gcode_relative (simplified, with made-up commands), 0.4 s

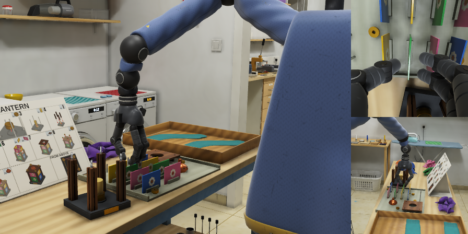R 703 -58 100, -1 0 -100, -100 2 1, 29, tips 0 -26 177, 15 25 178, -15 25 178. Camera -242 975 506, 58 -79 -19, -80 -59 2

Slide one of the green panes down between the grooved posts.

G91 G1 X-0.2 Y0.2 Z-25.5 A-0.3 B-0.1 C0.7 S13.5
M100 (thumb) 0.0 4.9 0.0
M100 (index) 0.0 -4.6 0.0
M100 (middle) 0.0 -4.6 0.0
